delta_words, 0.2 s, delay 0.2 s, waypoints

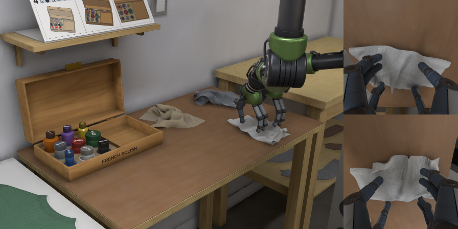R 375 670 1560, -7 99 -9, 58 -3 -81, 78, tips 0 -47 145, 12 49 147, -12 47 146. L 304 669 1507, 10 99 4, -58 3 81, 77, tips 0 47 145, 12 -47 146, -12 -48 147. Base. Camera 1527, 0 39 92, 100 -1 0

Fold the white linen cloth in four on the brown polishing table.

R left 1 down 21 away 1 tipaway 0 open 2t500498500i500499500m500501500 L left 1 down 21 tipaway 0 open 3t500503500i500499500m500499500 B500499500
